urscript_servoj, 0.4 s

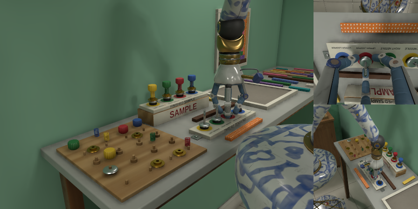R joints 6 32 -14 118 12 32 -99, 445 -121 29, -1 -1 -100, 32 95 -1, 35, tips 0 -26 147, 23 12 147, -22 12 146. Torso joints 529. Base. Camera -80 468 314, 80 -51 -32, -54 -84 -4
servoj([0.0994, 0.5564, -0.2368, 2.0508, 0.2134, 0.5641, -1.7265])
rq_move(191)
set_thumb([0.000, -0.026, 0.147])
set_index([0.023, 0.012, 0.147])
set_middle([-0.022, 0.012, 0.146])
set_torso([0.529])
set_base([0.000, 0.000, 0.0000])

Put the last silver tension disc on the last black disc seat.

servoj([0.0935, 0.5316, -0.2442, 2.0537, 0.2041, 0.5854, -1.7198])
rq_move(184)
set_thumb([0.000, -0.028, 0.147])
set_index([0.024, 0.013, 0.147])
set_middle([-0.024, 0.013, 0.146])
set_base([0.000, 0.000, -0.0001])
